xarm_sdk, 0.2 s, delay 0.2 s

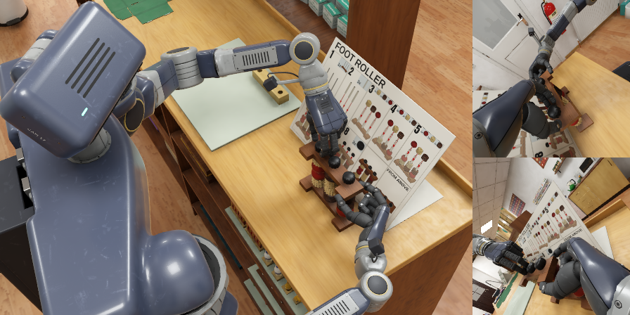R 512 1 996, -12 99 0, 99 12 -1, 33, tips 15 13 124, 15 78 125, 6 45 63, -10 43 56, -22 42 51. L 508 139 1023, 0 1 -100, 2 100 1, 35, tips 16 -21 124, 24 -72 125, 6 -71 124, -10 -41 59, -22 -41 54. Base. Camera 90 -535 1972, 18 60 -78, 91 -40 -10
right.set_servo_cartesian([512.0, 0.8, 996.3, -97.9, -89.7, 14.9])
right.set_gripper_position(293)
right.move_thumb(14.7, 13.0, 124.3)
right.move_index(14.8, 77.6, 125.1)
right.move_middle(6.2, 44.7, 62.6)
right.move_ring(-9.9, 42.9, 55.9)
right.move_little(-21.8, 41.7, 50.8)
left.set_servo_cartesian([508.4, 139.1, 1023.1, 179.5, 0.2, 178.9])
left.set_gripper_position(309)
left.move_thumb(15.6, -21.5, 124.2)
left.move_index(23.9, -71.7, 125.1)
left.move_middle(5.8, -71.0, 124.5)
left.move_ring(-9.9, -41.1, 58.9)
left.move_little(-21.8, -41.2, 53.7)
base.move(0.0, 0.0, 0.0)

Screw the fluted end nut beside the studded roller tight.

right.set_servo_cartesian([511.8, 1.4, 996.3, -88.1, -89.7, 5.4])
right.set_gripper_position(158)
right.move_thumb(16.5, 44.0, 117.3)
right.move_index(18.5, 48.0, 117.3)
right.move_middle(6.2, 44.8, 62.6)
right.move_ring(-10.1, 43.1, 55.8)
right.move_little(-21.4, 41.5, 51.3)
left.set_servo_cartesian([507.9, 138.5, 1022.6, 179.6, 0.2, 226.8])
left.set_gripper_position(326)
left.move_thumb(15.2, -20.6, 124.2)
left.move_index(23.9, -72.6, 125.1)
left.move_middle(5.7, -72.9, 124.7)
left.move_ring(-10.1, -40.6, 63.0)
left.move_little(-20.7, -38.9, 59.4)
